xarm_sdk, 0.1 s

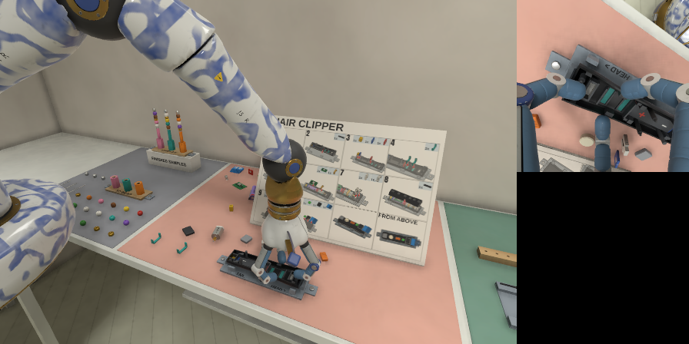R 344 -448 23, -1 -2 -100, 0 100 -2, 41, tips 0 -28 133, 25 14 133, -25 14 133. Base. Camera -67 -596 467, 81 40 -44, 43 -90 -2
arm.set_servo_cartesian([343.5, -448.3, 23.1, -178.8, -0.4, -179.8])
arm.set_gripper_position(248)
arm.move_thumb(0.0, -28.0, 132.8)
arm.move_index(25.4, 14.1, 133.0)
arm.move_middle(-25.3, 14.3, 132.7)
base.move(0.0, 0.0, 0.0)

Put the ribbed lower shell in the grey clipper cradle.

arm.set_servo_cartesian([343.0, -448.0, 16.8, -178.8, -0.3, -179.8])
arm.set_gripper_position(162)
arm.move_thumb(0.0, -28.5, 132.7)
arm.move_index(12.5, 12.1, 126.9)
arm.move_middle(-13.3, 12.3, 127.7)
base.move(0.0, -0.2, 0.0)
